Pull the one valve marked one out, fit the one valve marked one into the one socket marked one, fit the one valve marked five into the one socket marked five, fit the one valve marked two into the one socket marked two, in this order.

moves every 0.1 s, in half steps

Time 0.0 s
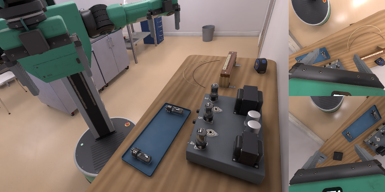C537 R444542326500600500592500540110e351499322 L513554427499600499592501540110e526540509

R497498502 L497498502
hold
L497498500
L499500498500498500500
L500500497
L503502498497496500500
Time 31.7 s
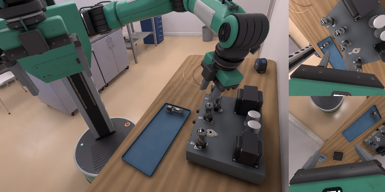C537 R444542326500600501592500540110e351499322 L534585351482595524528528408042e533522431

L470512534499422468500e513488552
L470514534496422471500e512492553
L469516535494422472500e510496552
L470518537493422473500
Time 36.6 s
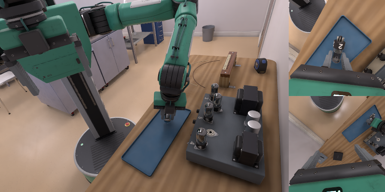C537 R444542326500600500592500540110e351499322 L500619361485597517597518484027e535533435

L479514485488550521500
L487518492491534514500
L493518497493518507500
L497514500497508502500
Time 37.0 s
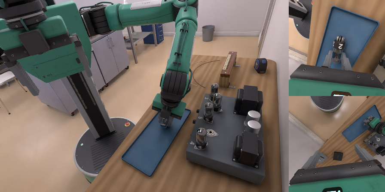C537 R444542326500600500592500540110e351499322 L498623358478596515587526458027e535535434

L498508501500504500513
L497504502
hold
hold
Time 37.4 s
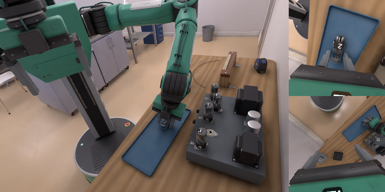C537 R444542326500600500592500540110e351499322 L498623358479597515586526456040e535536434

L498502501500498500500
hold
hold
L500496503506500495504
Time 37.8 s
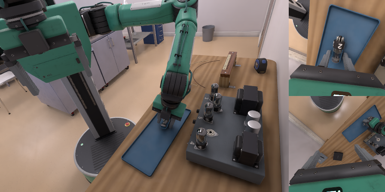C537 R444542326500600500592500540110e351499322 L498623358479597515586526457041e535536434

L501490504515502489500
L500486507526504481500
L500486507534506475500
L500486507539506469500e463480411
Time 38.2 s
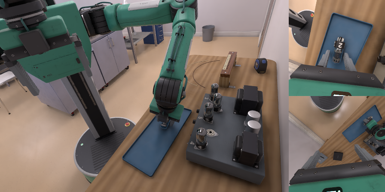C537 R444542326500600500592500540110e351499322 L498621359493594534588522459044e532534424

L502486506541508465500
L502484506543508464500
L500486507543508464500
L500486507541508465500
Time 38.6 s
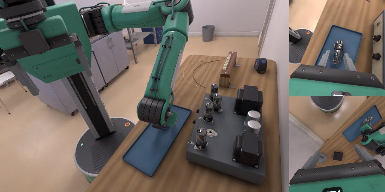C537 R444542326500600500592500540110e351499322 L499619361518578560590511459044e522532406

L502484506541510465500e438506419
L501484504537508466500
L500486503532508469500
L500488503524506478500
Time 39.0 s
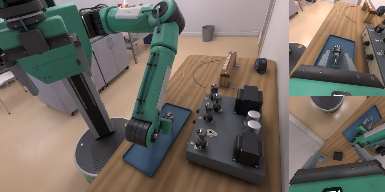C537 R444542326500600500592500540110e352500323 L499616361536554576590502455044e511533392

L500492503517506485500
L501494502509502491500
hold
hold
